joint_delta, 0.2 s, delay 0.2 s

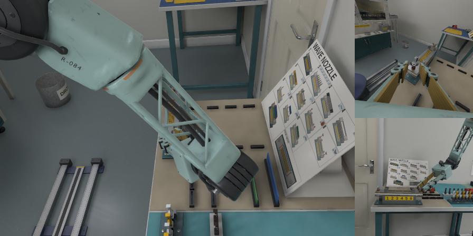R joints -3 64 85 53 79 28, 768 296 109, -44 76 -48, 87 50 0, 41. Torso joints 223. Camera 868 -335 766, -9 73 -67, 100 4 -9

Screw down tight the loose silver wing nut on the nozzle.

R486468500458487476500
